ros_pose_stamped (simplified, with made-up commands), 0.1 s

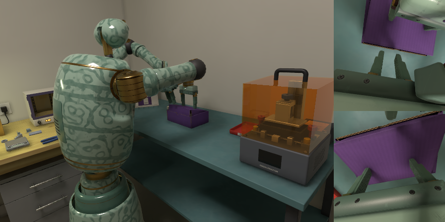R 583 3 101, 0 0 -100, -4 100 0, 90. L 487 39 139, 25 -7 -97, 4 -100 8, 26. Base. Camera -210 -938 435, 53 80 -28, 82 -57 -7
right_pose: {position: {x: 0.5833, y: 0.0026, z: 0.1012}, orientation: {x: -0.022, y: 1.000, z: 0.000, w: 0.000}}
right_gripper: {position: 0.0898}
left_pose: {position: {x: 0.4872, y: 0.0395, z: 0.1390}, orientation: {x: 0.991, y: 0.025, z: 0.124, w: 0.037}}
left_gripper: {position: 0.0260}
base: {forward: 0.0000, left: 0.0000, turn_left: 0.000}

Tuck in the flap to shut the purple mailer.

right_pose: {position: {x: 0.5826, y: 0.0033, z: 0.0905}, orientation: {x: -0.023, y: 1.000, z: -0.001, w: -0.001}}
right_gripper: {position: 0.0899}
left_pose: {position: {x: 0.5090, y: 0.0898, z: 0.1606}, orientation: {x: 0.995, y: 0.024, z: 0.064, w: 0.077}}
base: {forward: -0.0001, left: -0.0001, turn_left: 0.000}
